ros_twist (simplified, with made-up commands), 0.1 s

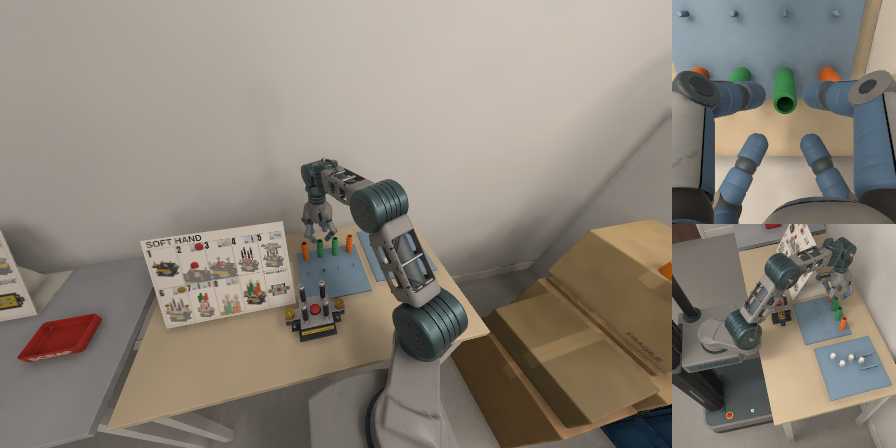R 645 105 143, 0 0 -100, 67 74 0, 50, tips 0 -34 158, 35 0 158, 0 35 157, -35 0 157. Base. Camera 23 149 748, 74 -13 -67, -17 -99 0

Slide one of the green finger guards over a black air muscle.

twist: {linear: {x: 0.000, y: 0.000, z: 0.000}, angular: {x: 0.00, y: 0.00, z: 0.00}}
gripper: {position: 0.050}
thumb: {thumb_x: 0.000, thumb_y: 0.000, thumb_z: 0.000}
index: {index_x: 0.000, index_y: 0.000, index_z: 0.000}
middle: {middle_x: 0.000, middle_y: 0.000, middle_z: 0.000}
ring: {ring_x: 0.000, ring_y: 0.000, ring_z: 0.000}
cmd_vel: {linear: {x: 0.000, y: 0.000}, angular: {z: 0.00}}
